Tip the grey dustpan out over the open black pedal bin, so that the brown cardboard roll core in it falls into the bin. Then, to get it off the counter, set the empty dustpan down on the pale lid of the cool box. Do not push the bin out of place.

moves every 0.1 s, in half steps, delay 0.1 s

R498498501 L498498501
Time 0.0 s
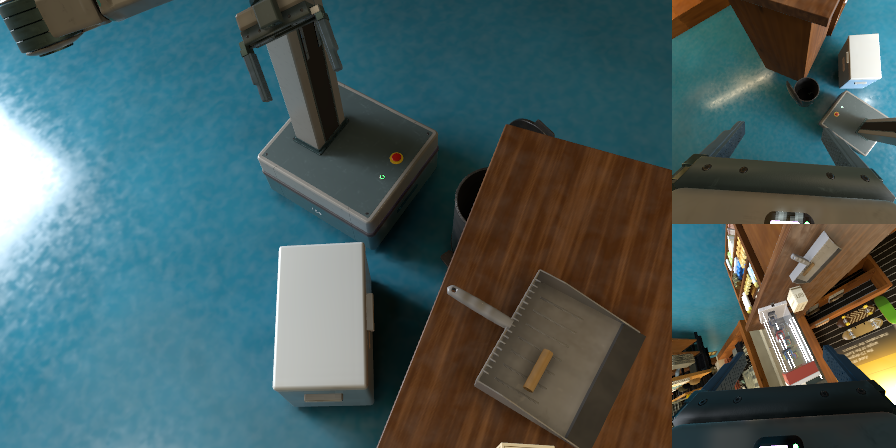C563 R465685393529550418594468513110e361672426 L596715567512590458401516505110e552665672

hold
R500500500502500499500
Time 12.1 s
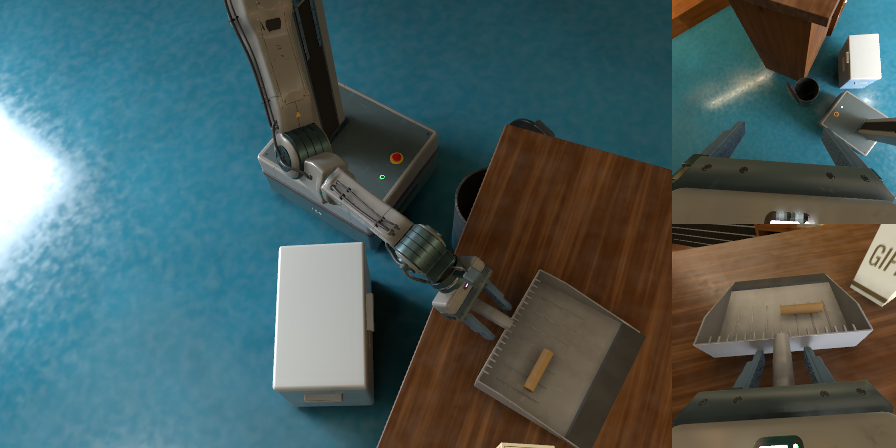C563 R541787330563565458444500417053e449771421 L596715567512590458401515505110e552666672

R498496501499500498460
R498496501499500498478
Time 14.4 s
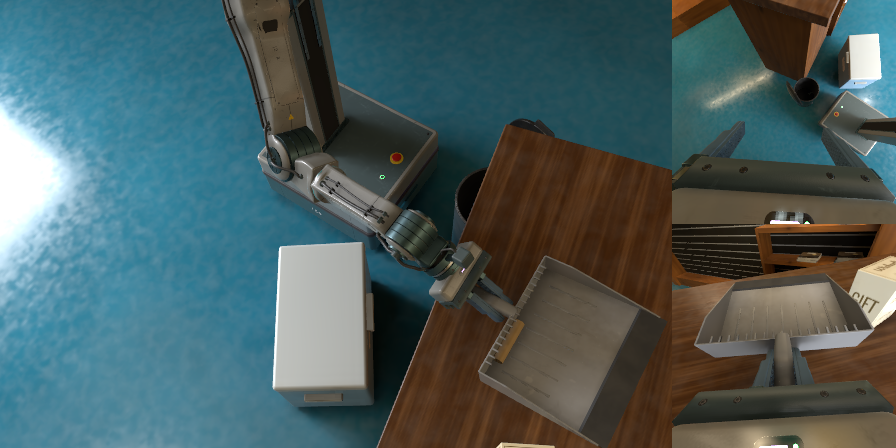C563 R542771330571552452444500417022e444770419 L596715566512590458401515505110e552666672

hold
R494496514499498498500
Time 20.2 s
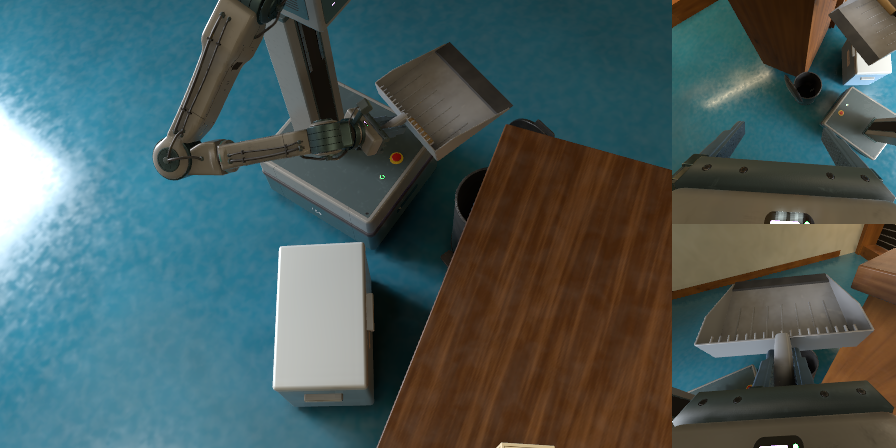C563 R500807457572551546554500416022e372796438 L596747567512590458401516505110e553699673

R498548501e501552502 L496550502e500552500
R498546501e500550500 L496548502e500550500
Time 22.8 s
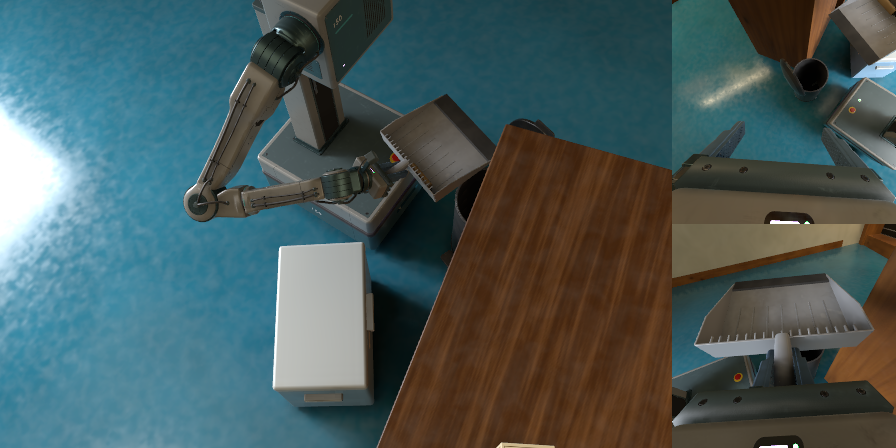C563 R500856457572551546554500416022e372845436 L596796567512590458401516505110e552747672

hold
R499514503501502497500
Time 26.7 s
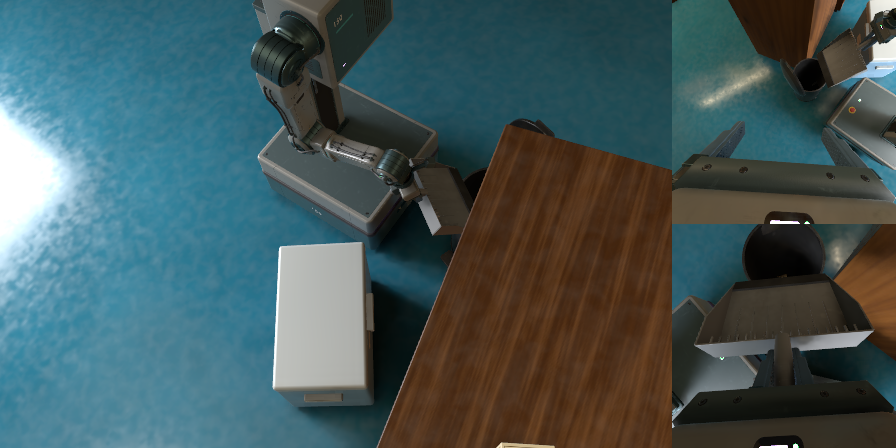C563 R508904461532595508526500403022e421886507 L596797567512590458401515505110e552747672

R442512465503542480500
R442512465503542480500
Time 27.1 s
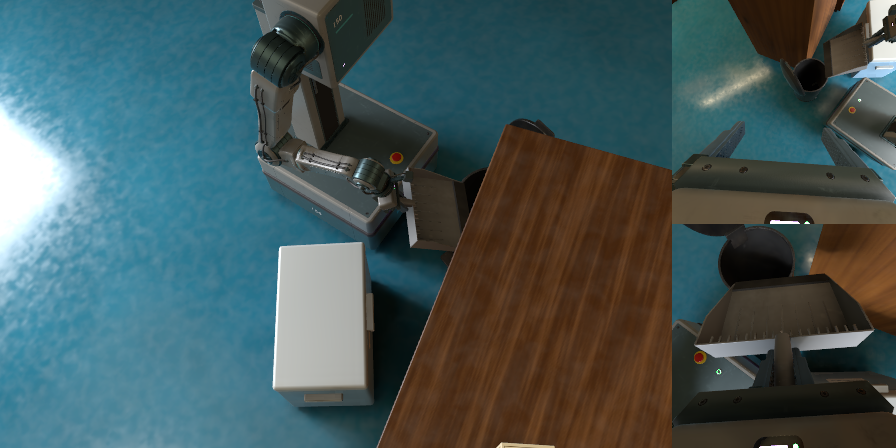C563 R498907454544590500499500400022e396882498 L596797567512590458401515505110e552747672

R440512461498542483500
R437512460498542483500
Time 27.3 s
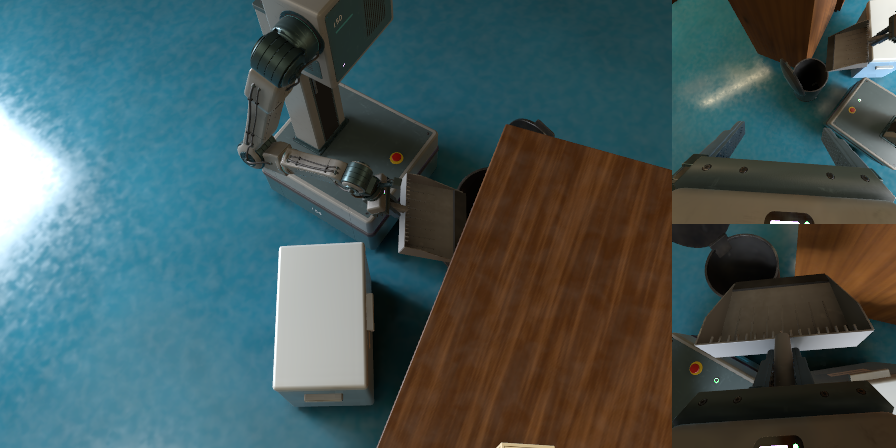C563 R492908451548587493486500401022e385878495 L596797567512590458401515505110e552747672

R435514461496542484500
R434514459495542487500
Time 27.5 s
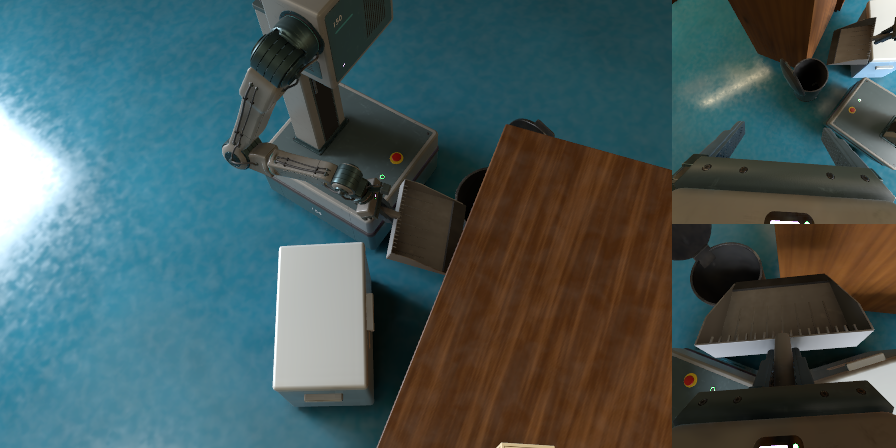C563 R487909447551585486473500404022e376872493 L596797567512590458401515505110e552747672

R434514459495542487500
R434512459494544488500
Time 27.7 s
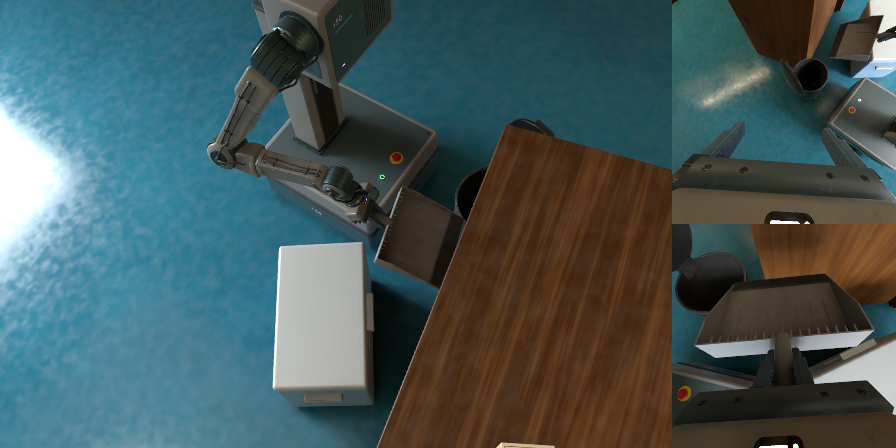C563 R481911444552583478460500408022e368867492 L596797567512590458401515505110e552747672

R433514460494544488500
R432514458492544488500
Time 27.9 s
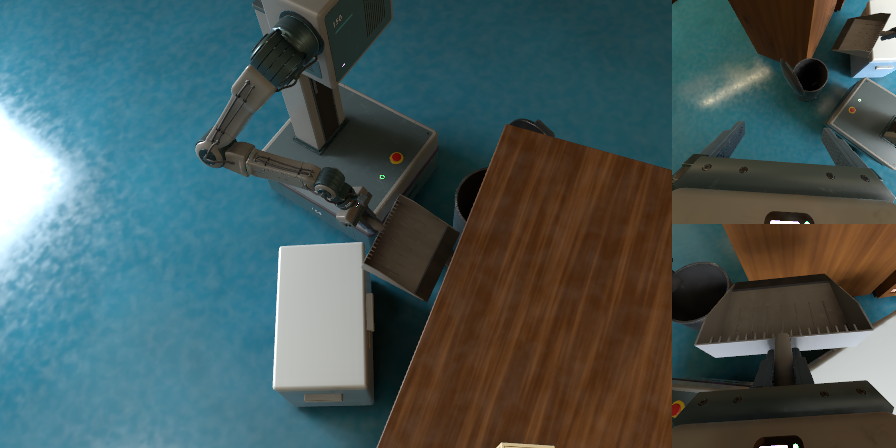C563 R475912440551580469448501415022e363863491 L596797567512590458401515505110e552747672

R430516459490544489500
R429516458491544491500
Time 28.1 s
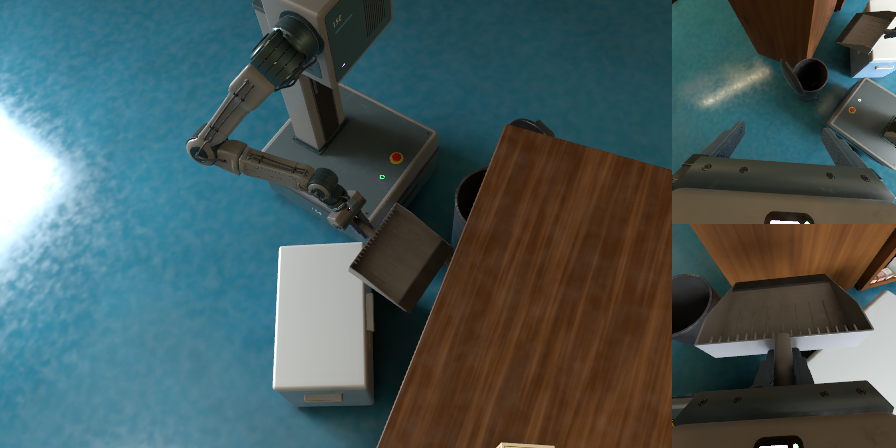C563 R469914436549578461437501423022e358859491 L596797567512590458401515505110e552747672

R427516458491544491500
R427516458492544493500
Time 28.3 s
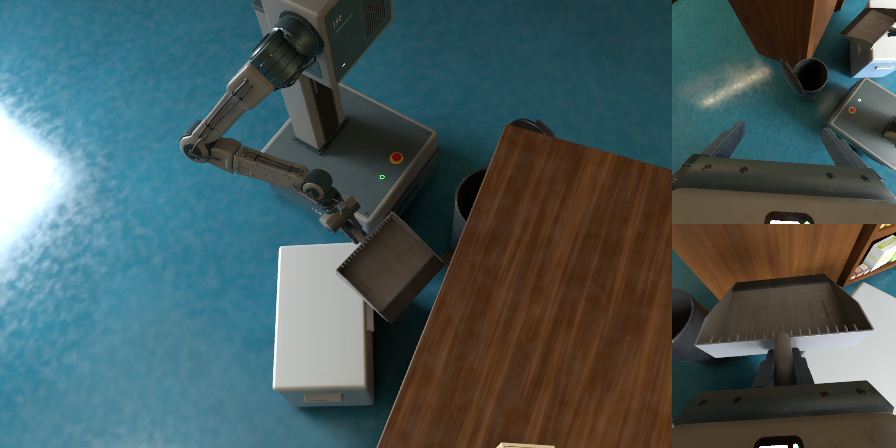C563 R463915433545576452426501432022e355856491 L596797567512590458401515505110e552747672

R425520459490544494500
R425522458491546496500
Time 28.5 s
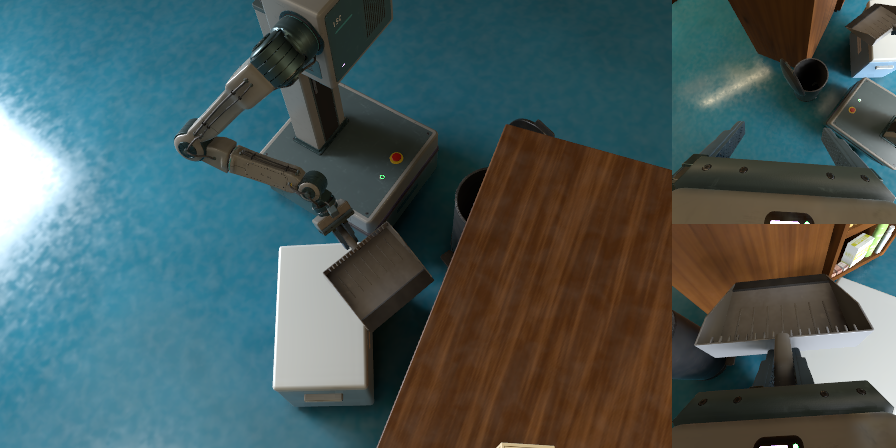C563 R457917429539574445418502443022e353854492 L596797567512590458401515505110e552747672

R423524459489546497500
R423528459490546498500
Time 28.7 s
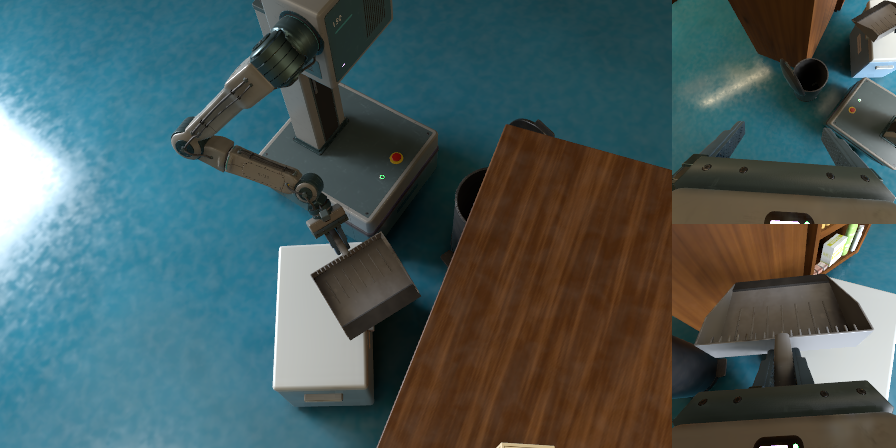C563 R450919425532572438411501455022e352853492 L596797567512590458401515505110e552747672

R421534459492546497500
R422540461493546499500
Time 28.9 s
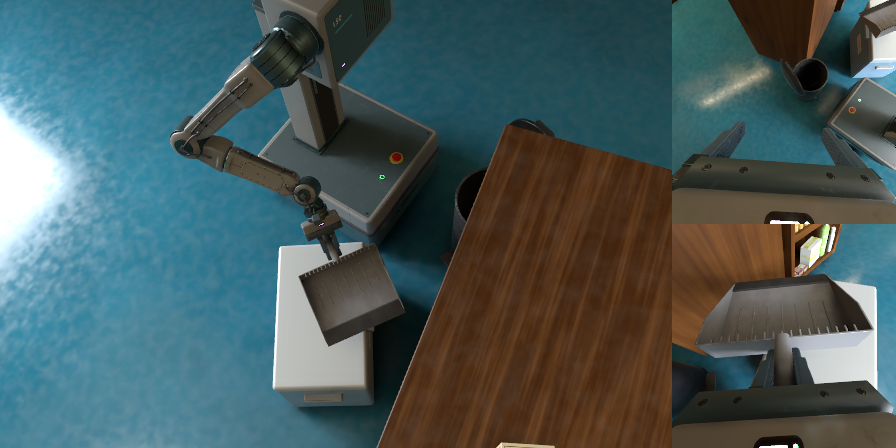C563 R444922422523570433405501468022e352853492 L596797567512590458401515505110e552747672

R428550465494542501500
R440558470494536501500
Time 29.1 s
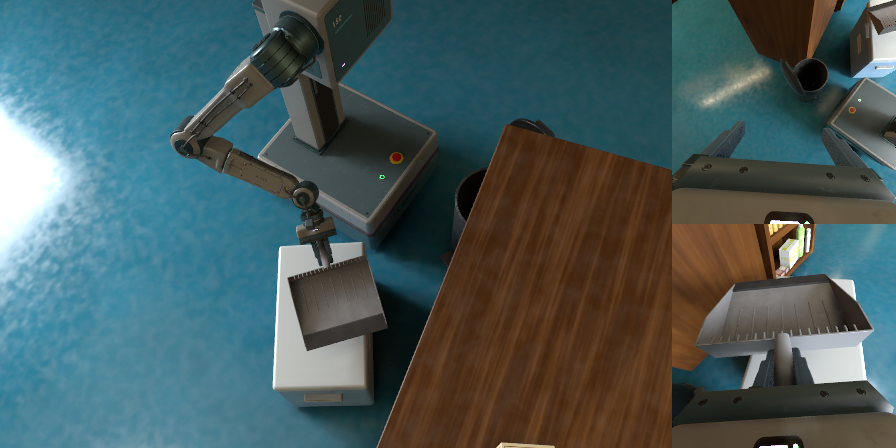C563 R437926418514569429402501482022e353854492 L596797567512590458401516505110e552747672

R459554481496524500500
R478542491
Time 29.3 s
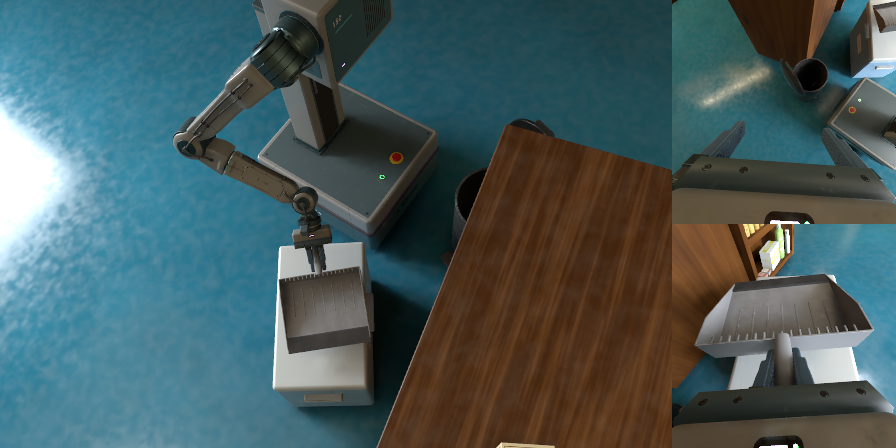C563 R432932416506568427400501492022e356856493 L596797567512590458401516505110e552747672

R492522497
hold
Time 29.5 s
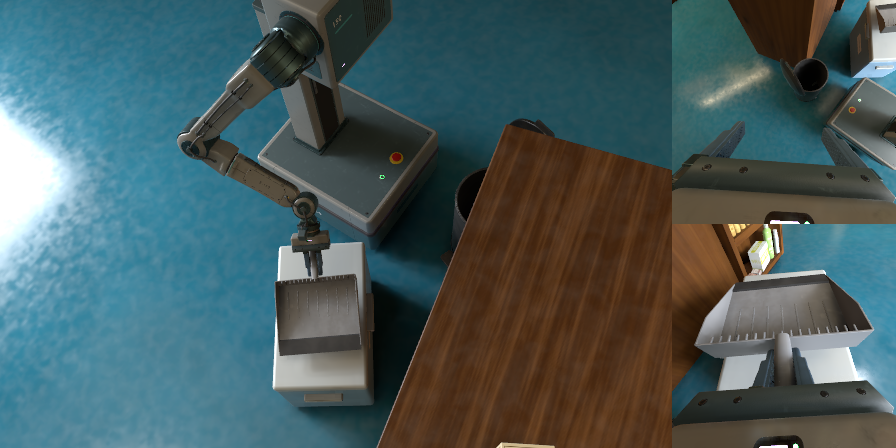C563 R430935415504568427400501495022e356857494 L596797567512590458401515505110e552747672

hold
hold
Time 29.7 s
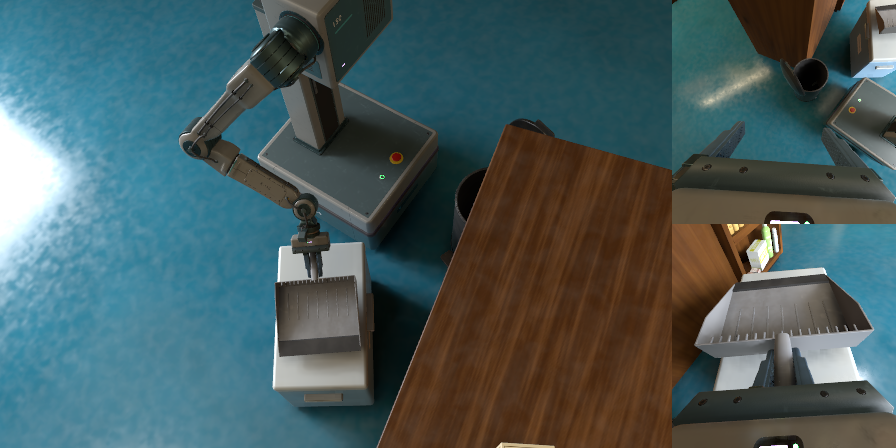C563 R430936415504568427400501495022e357858494 L596797567512590458401516505110e552747672

R498508501494502501500
R498520501492502502500
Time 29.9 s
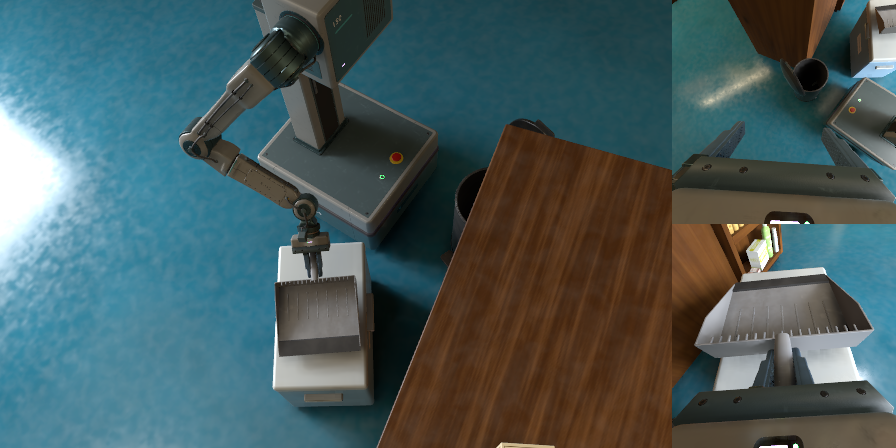C563 R430936415504568426400501496022e357858495 L596797567512590458401516505110e552747672

R497534504490502503500
R499540503492500502500
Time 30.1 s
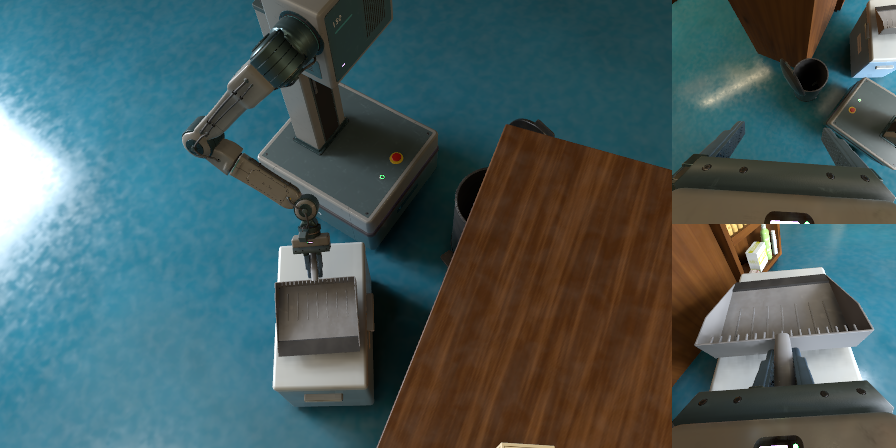C563 R430939415503566425400500496022e360860497 L596797567512590458401515505110e552747672

R499540503494500501500
R498536501496500500500
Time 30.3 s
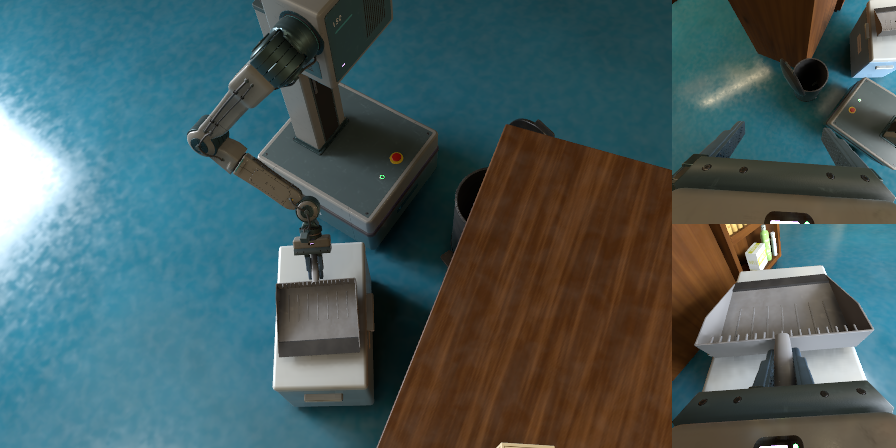C563 R430944416503564424400499496022e362863499 L596797567512590458401515505110e552747672

R498526501
R500516500
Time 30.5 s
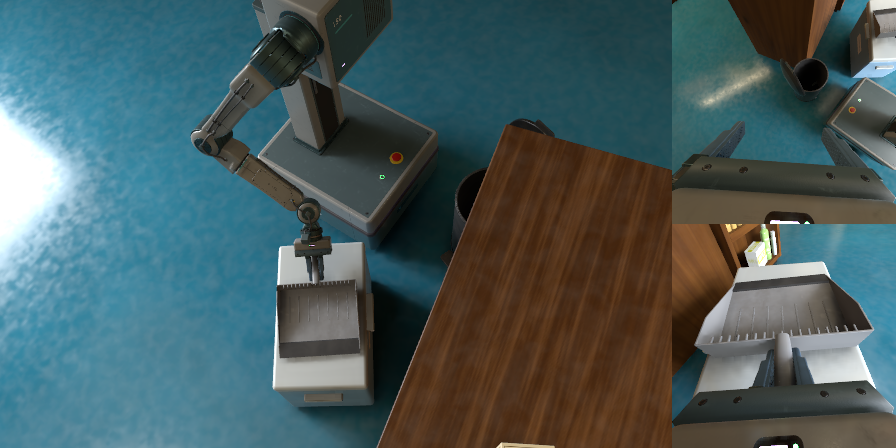C563 R430946416503564423400499496022e364864500 L596797567512590458401515505110e552747672

hold
hold
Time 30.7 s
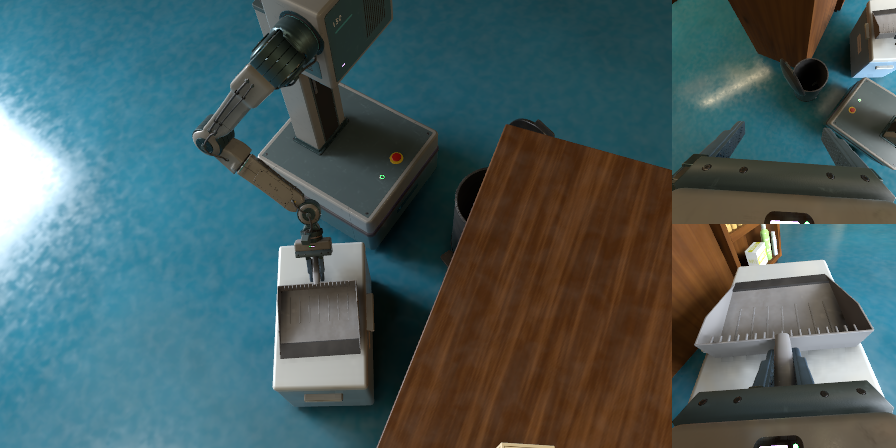C563 R430947416503563422400500496022e364864501 L596797567512590458401516505110e552746672

R497502499499500503500
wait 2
R497504499501500502540
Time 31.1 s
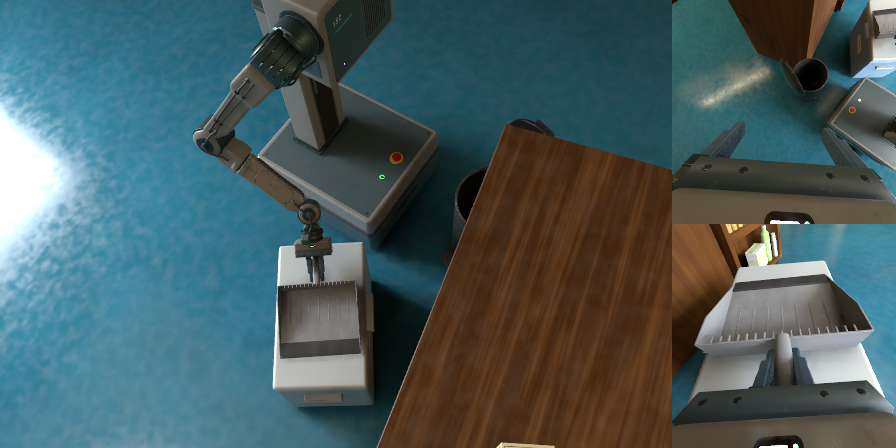C563 R430947416503563422400500496022e364864501 L596797567512590458401515505110e552747672

R497504499501500502540
R497504499501500502540
R497504499501500502540
R497504499501500502540
R497504499501500502540
R497504499501500502540
R497504499501500502540
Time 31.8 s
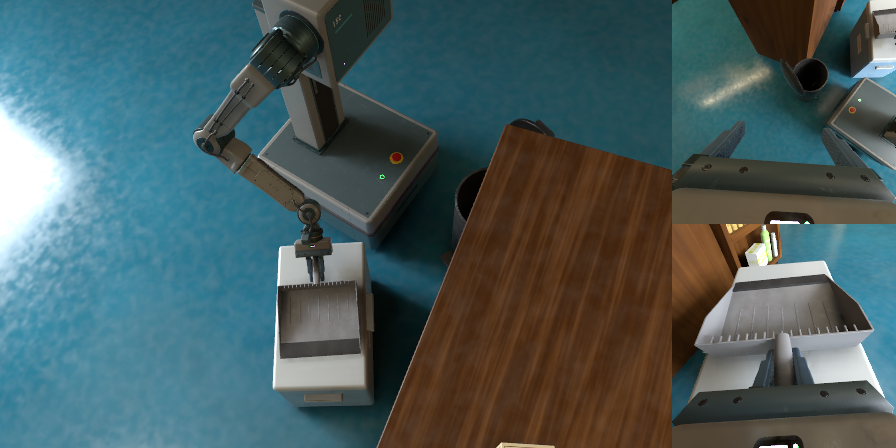C563 R430947416503563422400500496022e364864501 L596797567512590458401516505110e552747672

R497502499501500502533
hold
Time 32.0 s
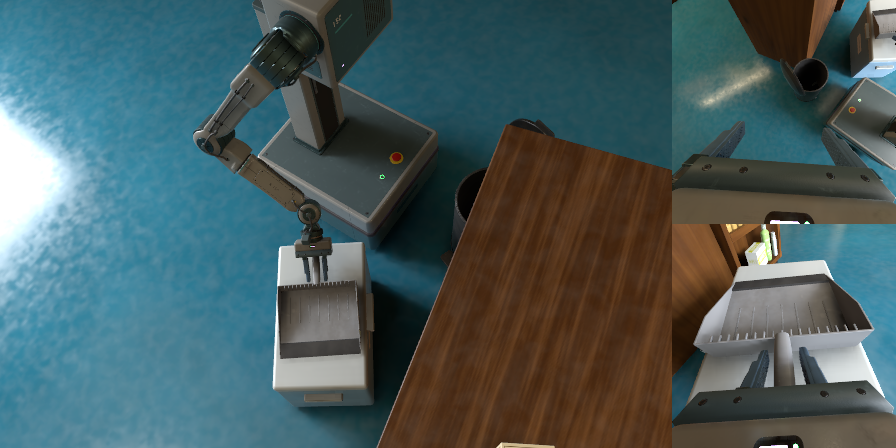C563 R430947416503563423400500496053e364864501 L596797567512590458401515505110e552747672

R498498501
R498492505
